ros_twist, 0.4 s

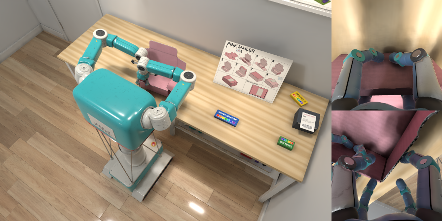R 336 94 79, 6 25 -96, -98 20 -1, 53, tips 0 -33 123, 34 0 123, 0 33 123, -35 0 124. L 413 140 25, 0 1 -100, 63 78 1, 13, tips 0 14 118, 15 0 118, 0 -12 116, -11 0 116. Base. Camera -380 -684 1322, 41 34 -84, 58 -82 -5

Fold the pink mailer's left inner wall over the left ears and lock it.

right_twist: {linear: {x: 0.001, y: -0.005, z: 0.017}, angular: {x: 0.00, y: 0.00, z: 0.00}}
right_gripper: {position: 0.053}
right_thumb: {thumb_x: 0.000, thumb_y: 0.000, thumb_z: 0.000}
right_index: {index_x: 0.000, index_y: 0.000, index_z: 0.000}
right_middle: {middle_x: 0.000, middle_y: 0.000, middle_z: 0.000}
right_ring: {ring_x: 0.000, ring_y: 0.000, ring_z: 0.000}
left_twist: {linear: {x: 0.000, y: 0.000, z: 0.000}, angular: {x: 0.00, y: 0.00, z: 0.00}}
left_gripper: {position: 0.000}
left_thumb: {thumb_x: 0.000, thumb_y: 0.000, thumb_z: 0.000}
left_index: {index_x: 0.000, index_y: 0.000, index_z: 0.000}
left_middle: {middle_x: 0.000, middle_y: 0.000, middle_z: 0.000}
left_ring: {ring_x: 0.000, ring_y: 0.000, ring_z: 0.000}
cmd_vel: {linear: {x: 0.000, y: 0.000}, angular: {z: 0.000}}
